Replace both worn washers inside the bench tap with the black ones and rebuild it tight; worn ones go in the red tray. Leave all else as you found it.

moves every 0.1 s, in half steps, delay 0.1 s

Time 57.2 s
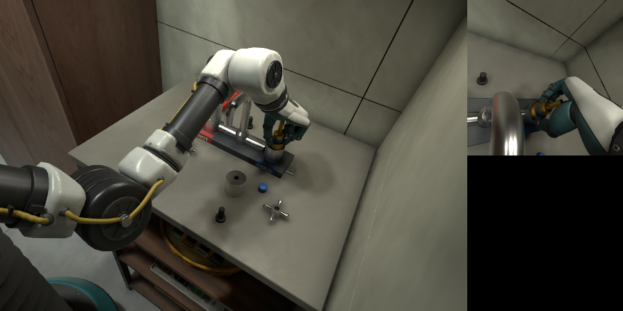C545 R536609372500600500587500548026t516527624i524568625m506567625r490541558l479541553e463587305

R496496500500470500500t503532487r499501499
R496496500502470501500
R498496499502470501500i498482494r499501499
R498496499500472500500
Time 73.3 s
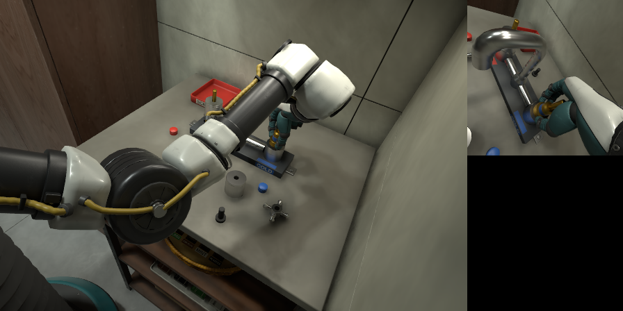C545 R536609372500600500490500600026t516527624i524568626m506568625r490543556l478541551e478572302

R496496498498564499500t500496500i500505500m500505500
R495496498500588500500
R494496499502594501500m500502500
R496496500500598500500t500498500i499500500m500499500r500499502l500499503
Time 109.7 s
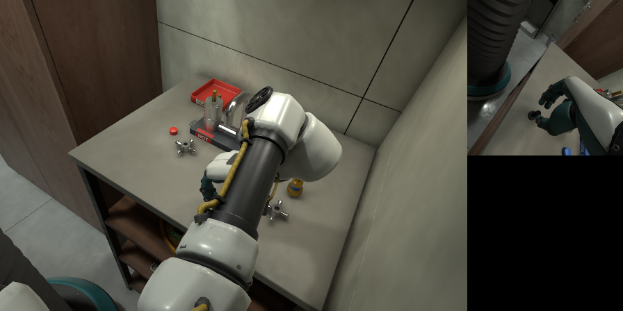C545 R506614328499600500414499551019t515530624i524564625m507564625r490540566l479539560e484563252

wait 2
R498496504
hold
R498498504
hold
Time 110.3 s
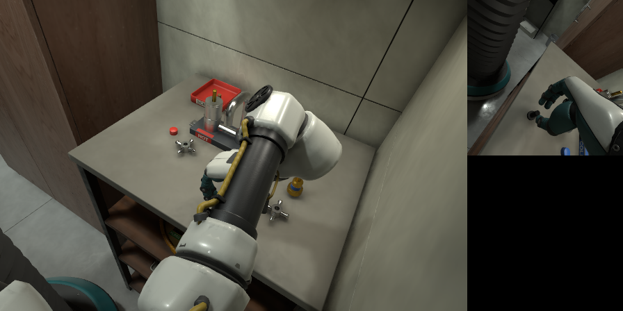C545 R506614328499600501414499551019t515530624i524564625m507564625r490540566l479539560e484564253

hold
R500508496498500499500
R500520491499500497500t500505500i500496500m500495500
R499526493
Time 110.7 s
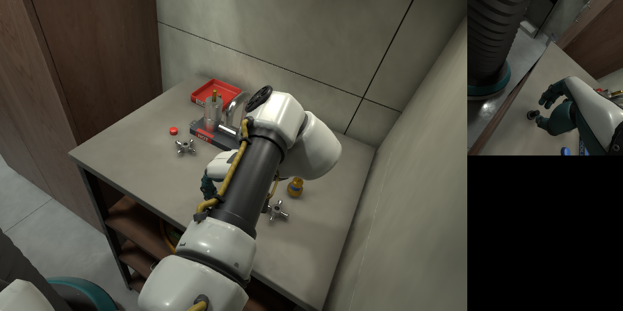C545 R506614328500600500414500551019t515530624i524564625m507564625r490540566l479539560e484565254

R499522497t500505500i500496500m500494500
R498512499t500504500i500496500m500494500
Rt500504500i500496500m500494500
Rt500499500i500496500m500499499
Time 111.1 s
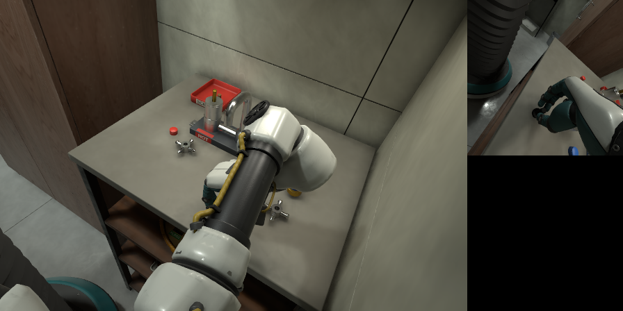C545 R506619327500600500414500551008t515535624i524559625m507557626r490540566l479539560e483568254

Rt500499500i500495500
Ri500495500
Rt500504499i500500499m500499500
Rt501509498i499499499m499497499r500500499l500500499
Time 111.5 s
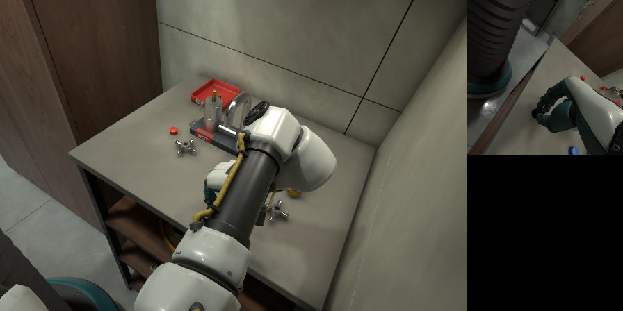C545 R506619327500600500414500551007t515534625i524554626m507556625r490540566l479539560e483567254

Rt501508498i499500499r500500497l500500497
Ri499497499m500496499
R497484501500504500500t501507497i499495498m500496498r500500497l500500497
R498462504500508500500t501507498r500500497
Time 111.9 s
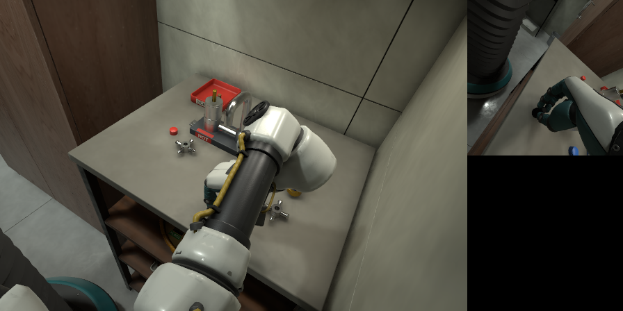C545 R506619327500600500414500551004t515536624i524556625m506556625r490540563l479539557e483567253

R508440517500518500500l501501498
R523430537500528500500t500507498i499496499r500500497l501501498
R538434557500534500500
R547448574500536500500m500497499r500501497l500500498
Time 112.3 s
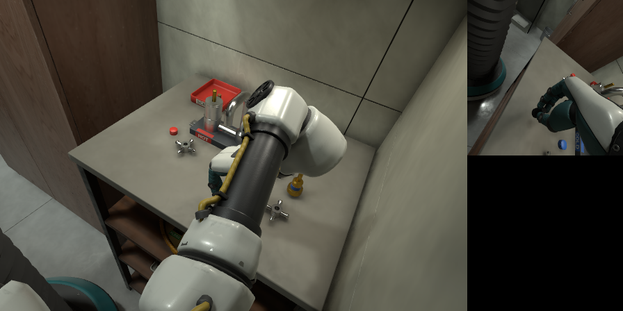C545 R509610331500600500421500561004t515536624i524555625m506555625r490540560l479540555e485562253

R554462584500534500500t501508498l500500498
R556474589500532500500t501509497m500496498
R558482590500530500500t501510497i499495498m500495498r499501498l500501499
R556488589499532497500l500501499
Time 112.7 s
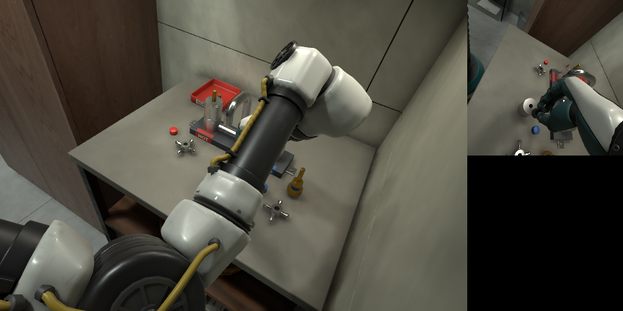C545 R520601347499600500438500579004t515536624i523555625m506555625r490541558l479540552e484571275

R554494588499532497500t501510497r499501499
R552500583499534497500r500502499
R544506568499536497500
R530510545500536496500
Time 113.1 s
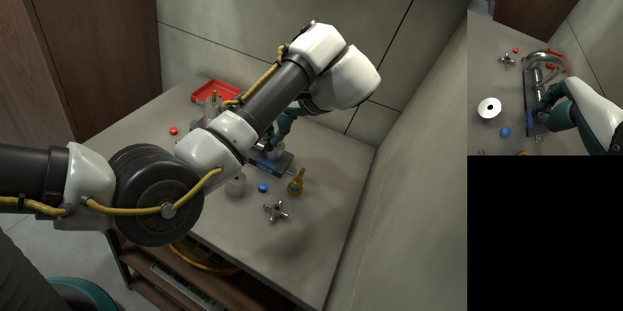C545 R531600365499600499458500591004t515537624i524555625m507555625r490542556l478541551e481567301

R516510523502528496500
hold
Rt500508498
R498496499t500507498i499496499m499496498
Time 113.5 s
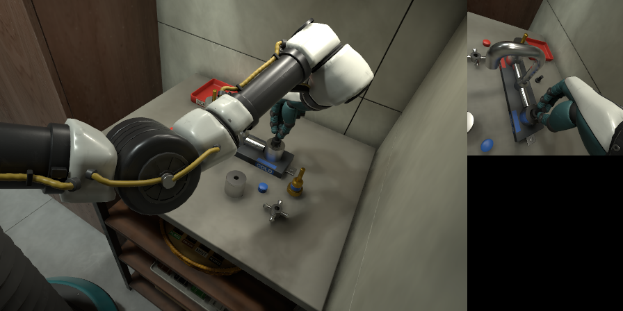C545 R536602372499600500475500597004t515537624i524555625m507555625r490543556l478541551e480566306

hold
hold
hold
hold
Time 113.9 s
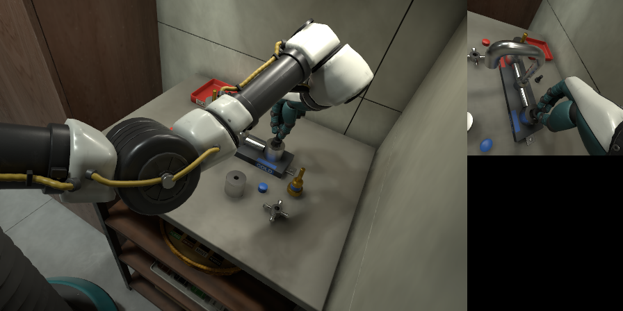C545 R536602372500600500475500597004t515536624i523555625m506555625r490543556l478541551e480566306

R495496496
R494496495
R495496496
hold
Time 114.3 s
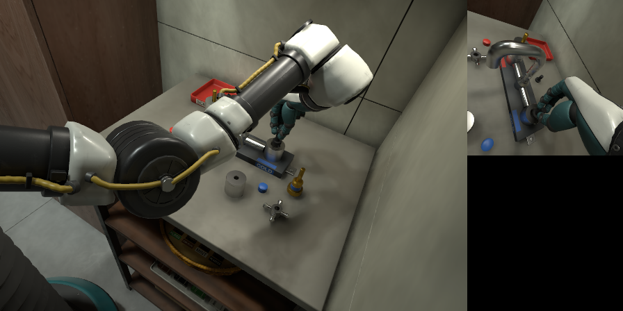C545 R536603372500600500475500597004t515536624i523555625m506555625r490543556l478541551e480566306

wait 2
R496498500
R495500502
R496504505
R497506503
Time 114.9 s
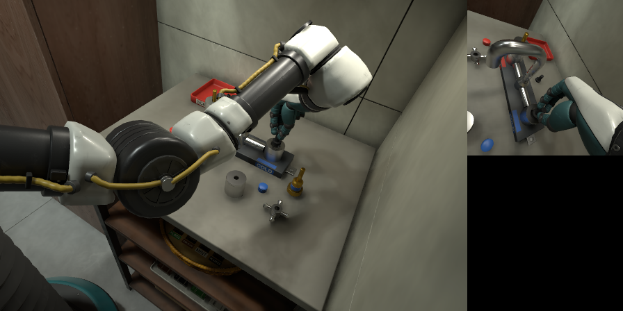C545 R536603372500600500475500597004t515536624i523555625m506555625r490543556l478541551e479566306

R496508500500502500500
R496508498
R496508498
R496508498
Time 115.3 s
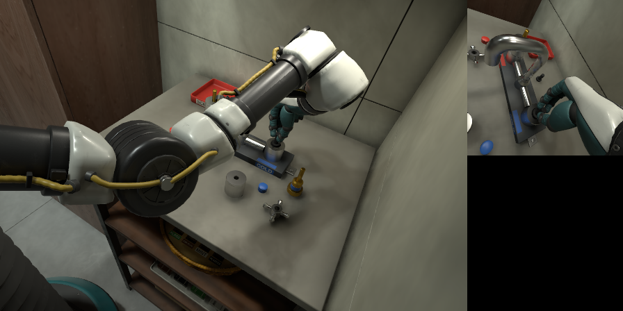C545 R536606373500600500476500597004t515536624i523555625m506555625r490543556l478541551e479567306

R496508498
R497508497
R495506496
hold
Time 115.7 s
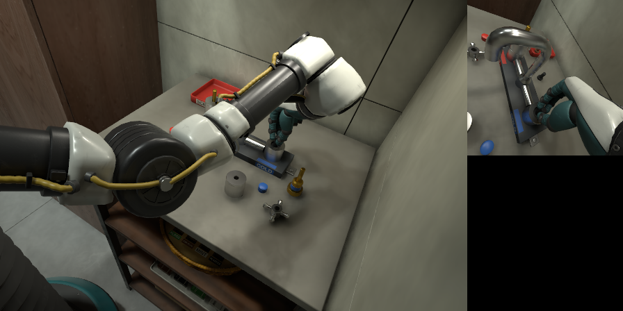C545 R536608372500600500476500597004t515536624i523555625m506555625r490543556l478541551e479567306

R496498498
hold
hold
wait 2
R496496498498496499500t500504499i500497499m500498499
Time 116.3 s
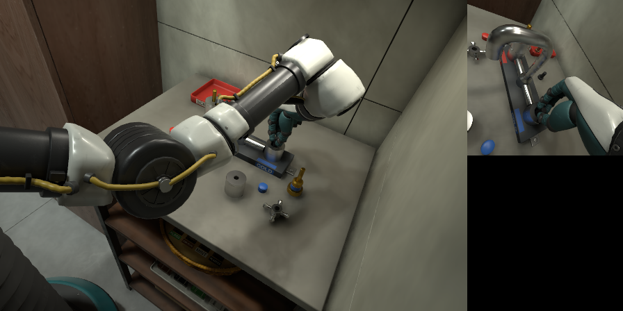C545 R536609372500600500476500597004t515536624i523555625m506555625r490543556l478541551e479568306

R496496498500494500500t500501500i500499500m500499500
Rt500498500i500502500m500502500
Rt500497500i500504500m500504500
Rt500494500i500509500m500507500r500499501l500500501
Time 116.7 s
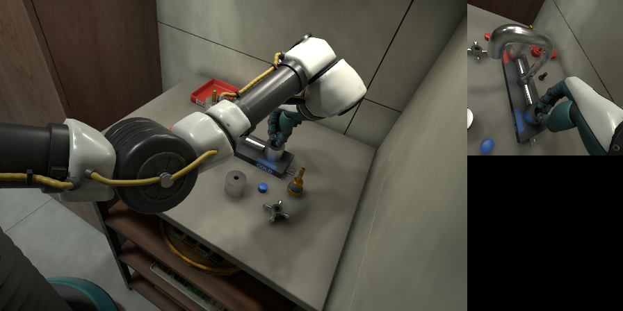C545 R536608372500600500474500596007t515534625i524556626m506556625r490543556l478541551e479566307

Rt500494500i500508500m500507500r500498504
Rt500497500i500505500r500499503l501498505
Rr500498506l500499503
R496484498t500491500i500510500m500511501r500500504l501497504
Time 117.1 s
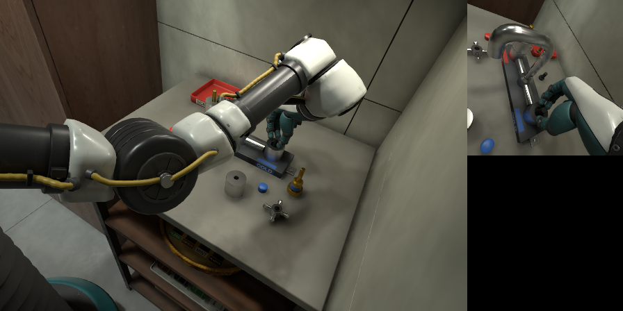C545 R536609372500600500474500596020t515529625i524564625m506563625r490542559l479540554e479567307

R496466498t500490500i500510500r500500504l501498503
R500448491501506498500r500500502
R505442478501516498500r500500502
R516452455498526499500r500500502l500501501
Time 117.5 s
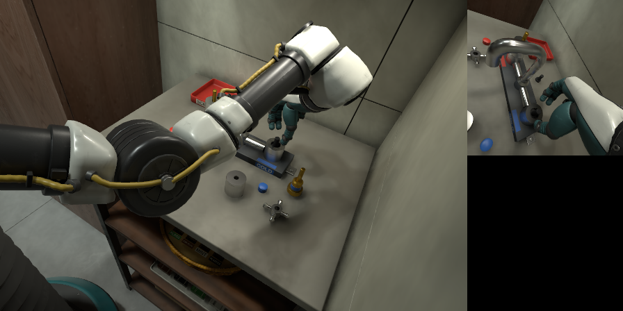C545 R536602372500600500476500597039t514520625i524574626m506574626r490541564l479538558e479566306

R529470432499530502500r500500502
R535492417500532500500r500499501l500501501
R539508414500532500500
R530518430500530500500l500500501
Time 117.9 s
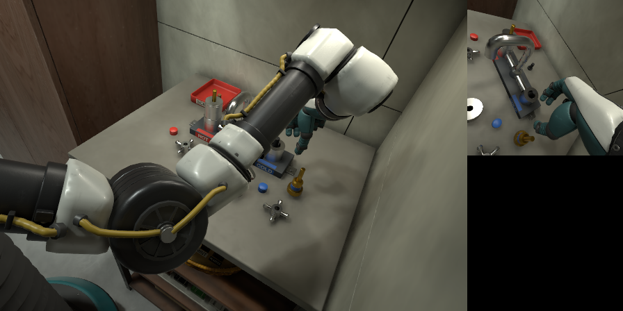C545 R543598358500600499498501600040t514519625i524574626m506574626r490540566l479539559e483569291

R520520452500528500500
R507516475500520500500
R501506489
hold
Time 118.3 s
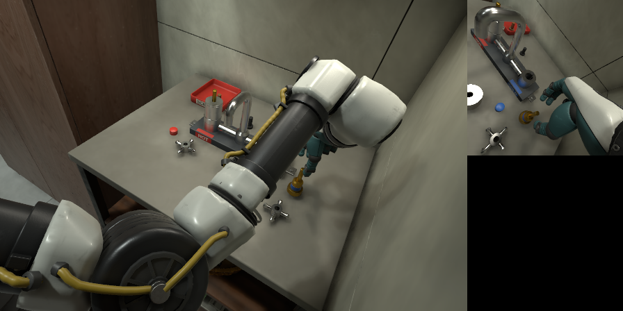C545 R547602349500600500515500599040t514519625i524574626m506574626r490540566l479539560e484570277

hold
R496516498
R495536496
R495550496
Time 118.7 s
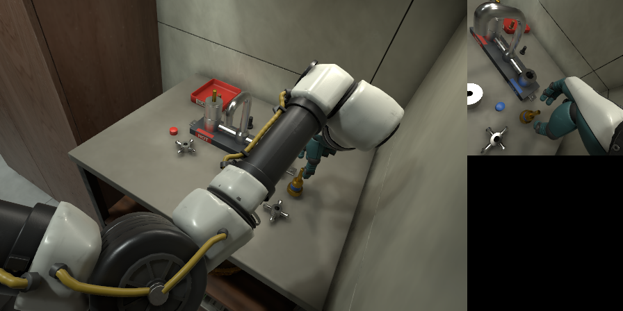C545 R547605349500600499515501599040t514519625i524574626m506574626r490540566l479539560e484570277

R496552498
R496554498
R496552498t501506500i500495500m500494500
R496544498
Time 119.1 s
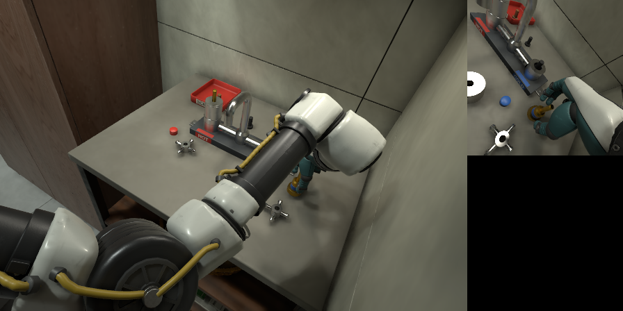C545 R547616348500600499515501599040t515519625i524574626m506574626r490540566l479539560e482574277

R496534500t500505500i500494500m500494500
R496518498t500505500i500494500m501494500
Rt500500499i500497500m501499500
Rt501509498i499497499m500496498r500500499l500500499
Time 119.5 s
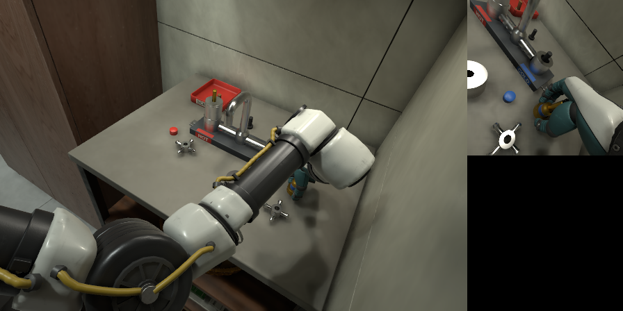C545 R547623348500600500514500599029t515524625i524567626m506567626r490540566l479539560e480576279

Rt502518496i499494498m499493497r500500497l501500497
Rt502524493i499491497m499490496
Rr500500497l501501497
Ri499489497m500489496r500500497l501500497
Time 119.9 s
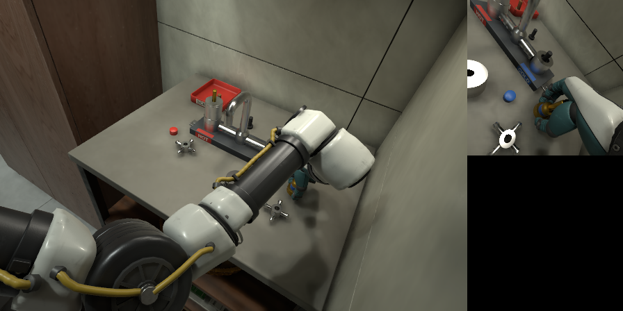C545 R547623348500600499515501599026t515526624i524568625m506567625r490540563l479539557e480576278

Rr500500497l500500498
Rt501518495i498490497m500490496r500500497l500500498
Rt501515496i498492498m500492497r500500497l500500498
Rl500501498
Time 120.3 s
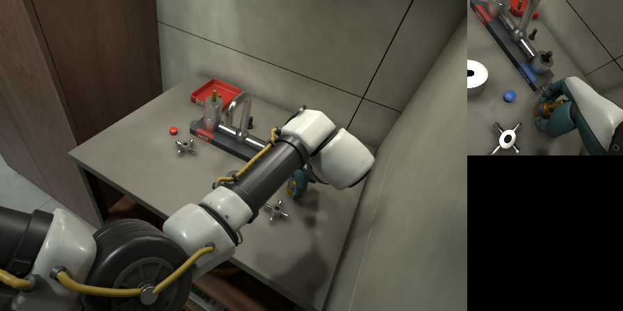C545 R547623348500600500514501599026t515526624i524568625m506567625r491540560l479539554e480577278

R497496501r500501498l500501498
hold
R497496501
Rr499501499l500501499
hold
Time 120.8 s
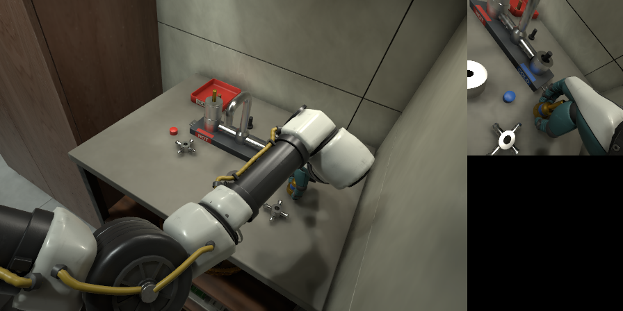C545 R547623349500600499514501599027t515526624i523568625m506567625r490541557l479541552e480577279

hold
R498472499r500502499l500501500
R497444503501498498500
R492416514501492498500t501517496i499491498
R483404527500486500500t501516496i499492498
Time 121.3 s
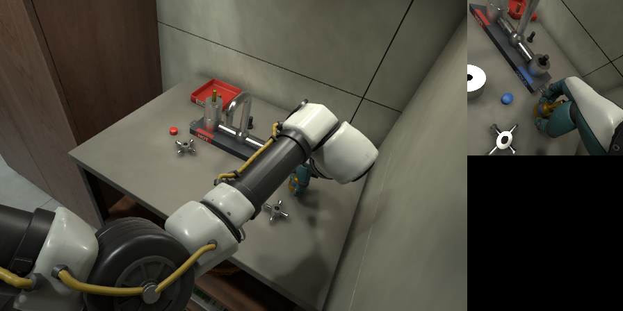C545 R547618349500600500514500599027t516526624i523568625m506567625r490543556l478542551e481575278

R473406549500482500500t501518495i499491498m500491497
R465424568500480500500t501520495i499490498m500490497
R458448582500478500500t501522493i499489497m499489496
R458470582500478500500
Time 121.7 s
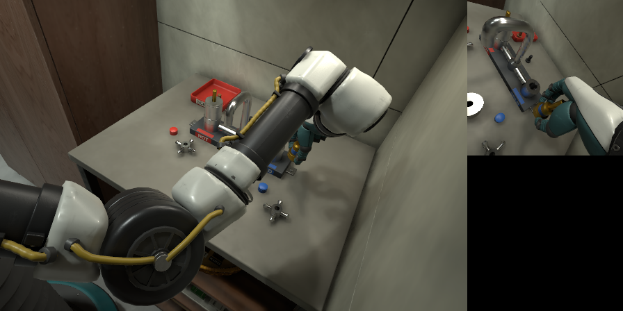C545 R543601358500600500502500600027t515526624i524567625m507567625r490543556l478542551e483571288

R466496566500480500500
R478512538500482500500m500489496
R489512515
R495502502
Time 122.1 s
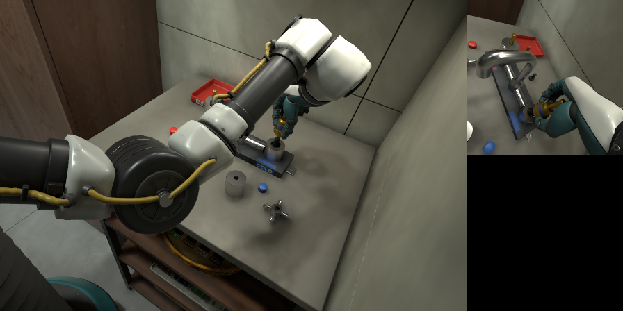C545 R536600372500600500488500599026t515526624i524568625m506567626r490543556l478542551e479569303

hold
R496496498
hold
R496498498500498500500
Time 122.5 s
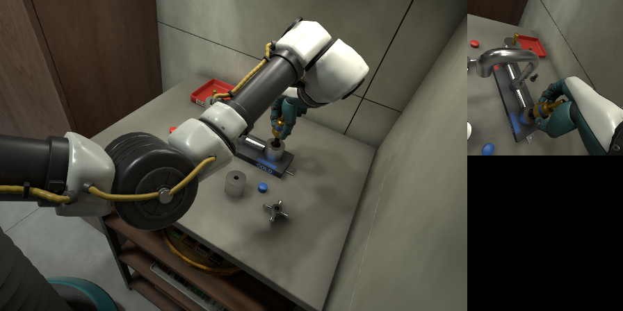C545 R536601372500600500487500599026t515526624i524567625m506567626r490543556l478542551e479569303

R498502499
R498504499
R496506498
R496508498
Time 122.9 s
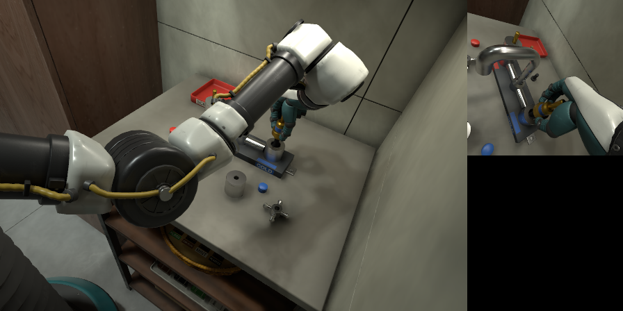C545 R536602373500600500486500599026t515526624i524567625m506567626r490543556l478542551e479569304

R496508498
R496506498
R496506498
R496508498
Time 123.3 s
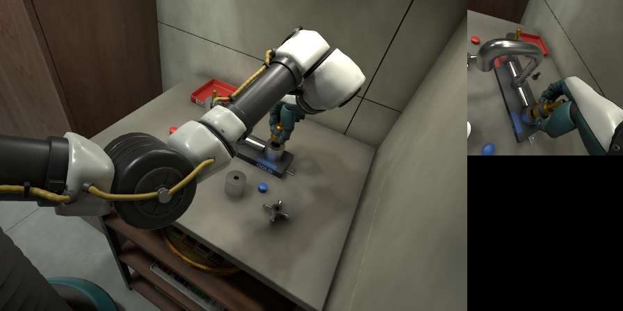C545 R536605372500600500486500599026t515526624i524567625m506567626r490543556l478542551e479570304

R496508498t503521494
R496506498
R496506498
R496506498
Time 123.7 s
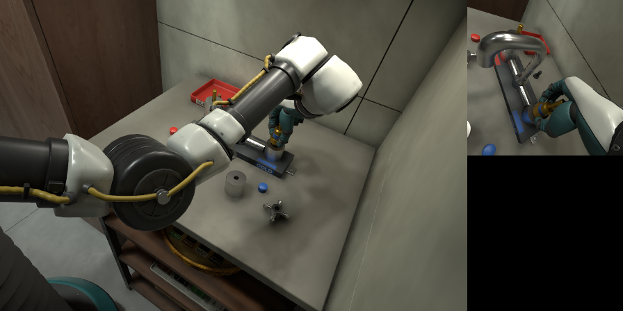C545 R536607372500600500486500599026t516526624i524567625m506567626r490543556l478542551e478570304

hold
hold
R495496498500514500500
R495496498500530500500t501524493i498488497
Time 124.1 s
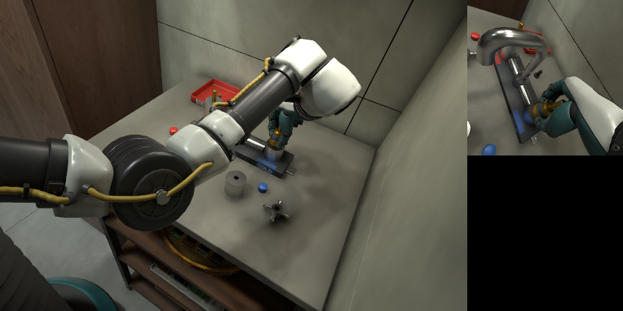C545 R536608372500600500486500599026t516526624i524567625m506566625r490543556l478542551e478570304

R495496498500548500500t501524492m500489495
R496496498500562500500i498488496m500488495
R496496500500578500500t503524492i498487496
R496496500500590500500
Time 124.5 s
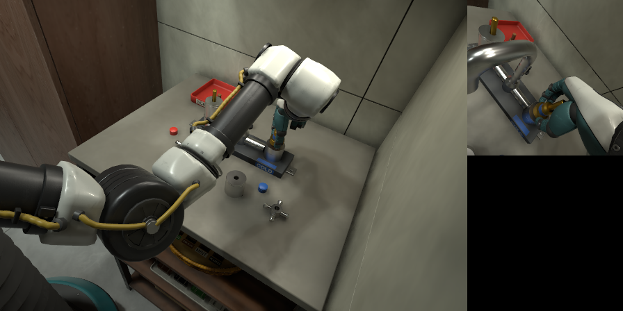C545 R536608372500600500523500597026t514526624i524567625m506567625r490543556l478542551e475578298

R496496500500598500500
R496496500500604500500
R496496500500604500500
R496496500498604499500
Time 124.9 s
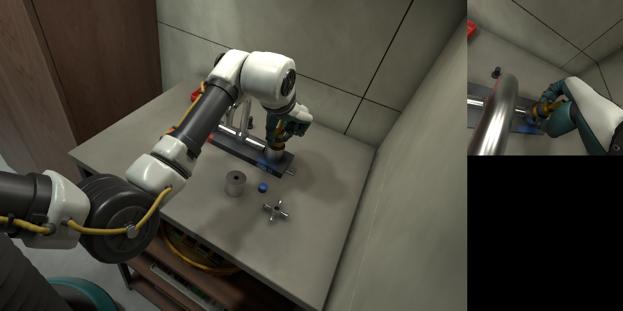C545 R536608372499600500580500560026t515526624i524567625m506567625r490543556l478542551e467586301

R496496500498604499500
R496496500498604499500
R497496501498602499500
R497496501497598501500t503521494i499489497m499489496
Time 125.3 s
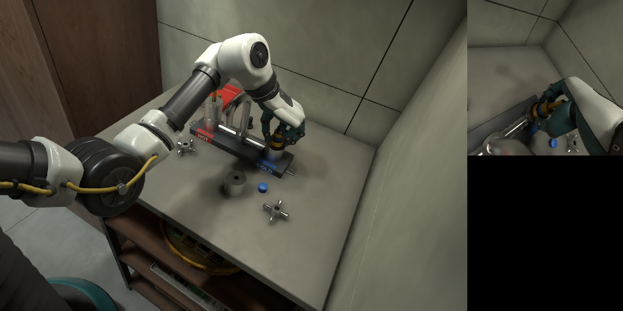C545 R536608372500600501600500491026t515526624i524567625m506567625r490543556l478542551e458585316

R497496501498570499500t501509498i500496499m500496499
R496496500500534500500t500499500i500501500m500501500
R496496498500482500500t500498500i500503500m500503500
R496498498499438502500t501496500i499504500m500504500
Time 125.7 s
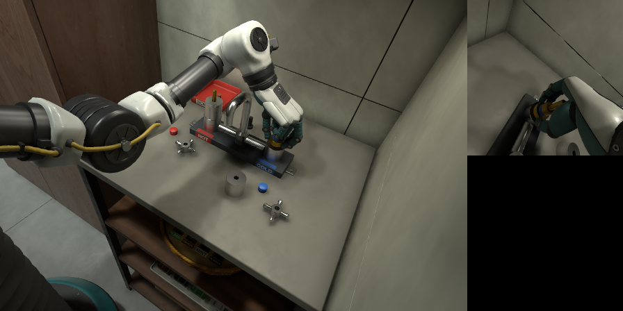C545 R536608373500600500588500453029t514524624i524568625m506569626r490543556l478542551e458575327

R496498498499410502500
R496494498500400500500i500502500
R497494497501396498500r500499502l500500503
R497496497500396500500r500498506l501498505
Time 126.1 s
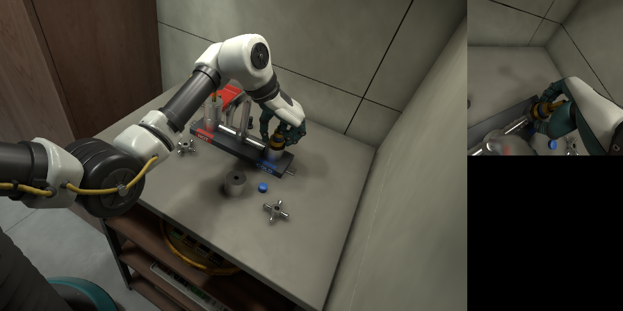C545 R536608373500600500599500514036t515521624i524572625m506572626r490543556l478542551e459585315

R498496499500396500500r500499504l501497506
R497496501502396501500r500497504l500499503
R498496499502398501500t500501500r500498503l500500502
R498494499501398503500r500499503l500500502
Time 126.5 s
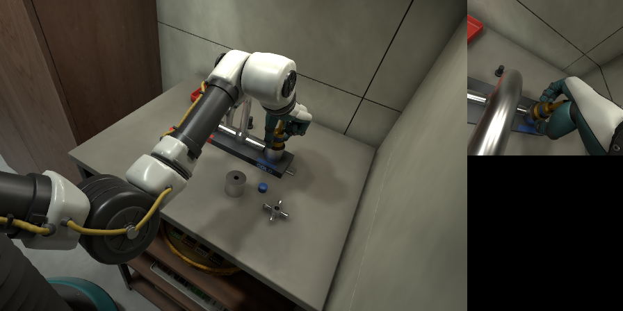C545 R536608372500600499564500577036t515521624i524572625m506572626r490540562l478540557e467586300

R500494500501400503500r500500502
R500494500502402501500r500500502
R498494499502420501500t500504500i500495500m500494499r500501502l501499501
R496494498502454501500
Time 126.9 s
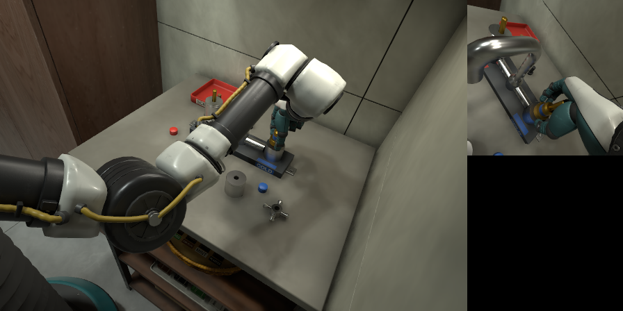C545 R536608373500600500500500600035t515522624i524572625m506572626r490539565l478540559e476576300

R496494498502482501500t500504500i500495500m500494500
Rt500502500i500499500m500499500
R497496497500516500500t501512497i499495498m500495498r500500498l500501499
R497498497498550499500t502521494i498491497m500491496r500500497l500500497
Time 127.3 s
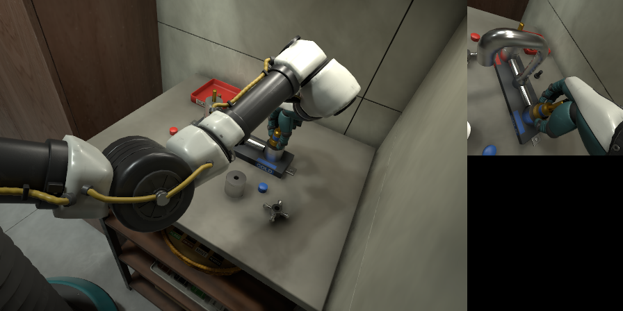C545 R536608373500600500486500599029t515523625i524568626m506568626r490540566l479539559e478571303

R496496498498578499500t502524493i498489497m499489496l501500497
R496496498500590500500i498488497m499488495r500500497l501500497
R496496500500596500500r500500497
R496496500500600500500r500500497l500500498
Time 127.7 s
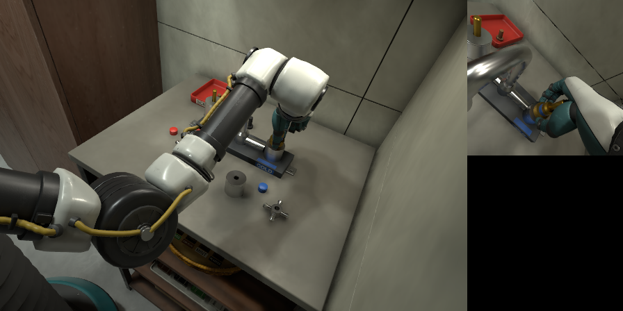C545 R536608372500600500540500592026t515526624i523568625m506567625r490540562l479539556e474581297

R496496500501602498500r500500497l500500498
R496496500501604498500
R496496500500606500500i499488497r500501497l500501498
R496496500497606501500
